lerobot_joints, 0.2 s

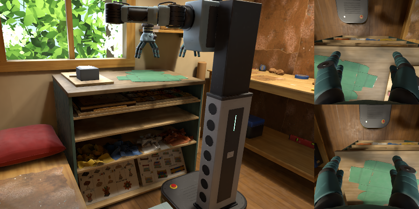R joints 98 46 -96 122 94 -87 -14, 384 -123 1042, 0 0 -100, 0 100 0, 112, tips 19 -66 131, 19 66 131, -19 66 131, -19 -66 131. L joints 91 62 -89 127 91 -91 -25, 383 201 1042, 0 0 -100, 0 100 0, 112, tips 19 66 131, 19 -66 131, -19 -66 131, -19 66 131. Torso joints 764. Base. Camera -887 892 1180, 82 -50 -29, -51 -86 4
{"right_j1.pos": 97.8, "right_j2.pos": 45.6, "right_j3.pos": -95.9, "right_j4.pos": 122.1, "right_j5.pos": 94.4, "right_j6.pos": -86.6, "right_j7.pos": -14.1, "right_grip.pos": 100, "right_thumb_x.pos": 18.6, "right_thumb_y.pos": -66.0, "right_thumb_z.pos": 131.1, "right_index_x.pos": 18.6, "right_index_y.pos": 65.9, "right_index_z.pos": 131.1, "right_middle_x.pos": -18.6, "right_middle_y.pos": 65.9, "right_middle_z.pos": 131.1, "right_ring_x.pos": -18.6, "right_ring_y.pos": -65.9, "right_ring_z.pos": 131.1, "left_j1.pos": 91.4, "left_j2.pos": 61.8, "left_j3.pos": -89.3, "left_j4.pos": 126.7, "left_j5.pos": 91.5, "left_j6.pos": -91.0, "left_j7.pos": -24.9, "left_grip.pos": 100, "left_thumb_x.pos": 18.6, "left_thumb_y.pos": 66.1, "left_thumb_z.pos": 131.1, "left_index_x.pos": 18.6, "left_index_y.pos": -66.0, "left_index_z.pos": 131.1, "left_middle_x.pos": -18.6, "left_middle_y.pos": -66.0, "left_middle_z.pos": 131.1, "left_ring_x.pos": -18.6, "left_ring_y.pos": 66.1, "left_ring_z.pos": 131.0, "t1.pos": 764.0, "forward.pos": 0.0, "left.pos": 0.0, "turn_left.pos": 0.0}

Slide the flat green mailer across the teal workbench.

{"right_j1.pos": 97.6, "right_j2.pos": 45.0, "right_j3.pos": -96.0, "right_j4.pos": 121.0, "right_j5.pos": 94.4, "right_j6.pos": -86.5, "right_j7.pos": -14.7, "right_grip.pos": 100, "right_thumb_x.pos": 18.6, "right_thumb_y.pos": -65.8, "right_thumb_z.pos": 131.2, "right_index_x.pos": 18.6, "right_index_y.pos": 65.7, "right_index_z.pos": 131.2, "right_middle_x.pos": -18.6, "right_middle_y.pos": 65.7, "right_middle_z.pos": 131.2, "right_ring_x.pos": -18.6, "right_ring_y.pos": -65.7, "right_ring_z.pos": 131.2, "left_j1.pos": 91.2, "left_j2.pos": 61.5, "left_j3.pos": -89.5, "left_j4.pos": 125.6, "left_j5.pos": 91.4, "left_j6.pos": -90.9, "left_j7.pos": -25.5, "left_grip.pos": 100, "left_thumb_x.pos": 18.6, "left_thumb_y.pos": 66.1, "left_thumb_z.pos": 131.0, "left_index_x.pos": 18.6, "left_index_y.pos": -66.2, "left_index_z.pos": 131.0, "left_middle_x.pos": -18.6, "left_middle_y.pos": -66.2, "left_middle_z.pos": 131.0, "left_ring_x.pos": -18.6, "left_ring_y.pos": 66.2, "left_ring_z.pos": 131.0, "t1.pos": 764.0, "forward.pos": 10.6, "left.pos": 3.4, "turn_left.pos": 0.0}
